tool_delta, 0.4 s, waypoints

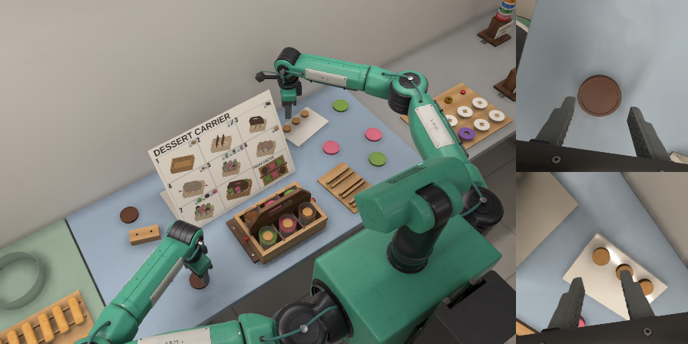R 65 1170 1134, 1 100 -1, -5 1 100, 42. L -212 1228 564, 0 100 1, -74 -1 67, 61. Base. Camera 1280, -2 80 60, 100 3 0

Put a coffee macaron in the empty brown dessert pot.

R500499584500501500500 L500500500 B500500500
